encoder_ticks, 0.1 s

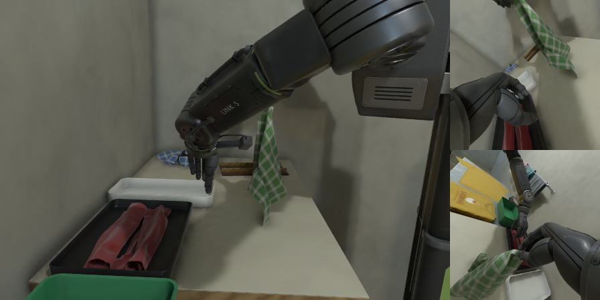R joints 104 31 -102 134 65 -36 42, 333 74 293, 4 19 -98, 22 96 20, 0, tips 13 38 102, 19 47 105, 4 46 104, -11 42 103, -24 44 92. L joints 76 91 -105 118 124 -32 -68, 378 295 142, 9 -16 -98, -45 88 -18, 37, tips 12 -15 104, 17 -64 105, 3 -64 105, -11 -65 102, -23 -66 92. Torso joints 833. Base. Camera 66 878 373, 41 -88 -24, -90 -43 2
3228,2398,888,3570,2783,1633,2526,0,13,38,102,19,47,105,4,46,104,-11,42,103,-24,44,92,2908,3087,858,3393,3461,1689,1276,37,12,-15,104,17,-64,105,3,-64,105,-11,-65,102,-23,-66,92,833,0,0,2048

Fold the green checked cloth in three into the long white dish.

3206,2424,860,3588,2754,1634,2516,0,15,50,96,17,37,101,4,43,103,-11,42,103,-24,44,92,2908,3086,858,3392,3461,1690,1275,37,13,-15,104,17,-64,105,4,-64,105,-11,-65,102,-23,-67,92,834,0,0,2048
